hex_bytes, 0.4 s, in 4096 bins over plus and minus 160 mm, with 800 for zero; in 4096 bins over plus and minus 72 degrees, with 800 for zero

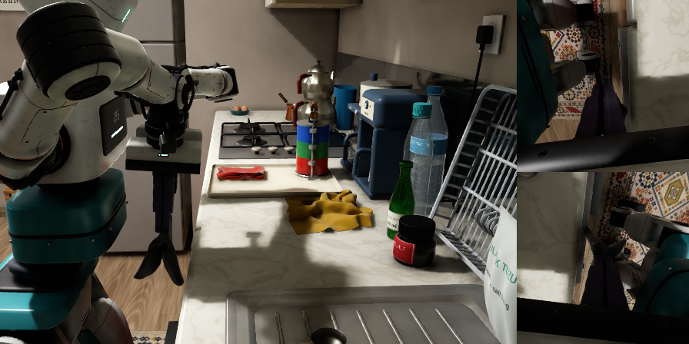R -180 357 830, -10 99 10, -99 -9 -9, 2. L -191 357 925, -9 99 -8, 99 10 9, 5. Base. Camera 446, 0 29 96, 100 0 0

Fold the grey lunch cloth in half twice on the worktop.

80C6F480D7FC7FC81FF827F392B80A810802823F85800800800
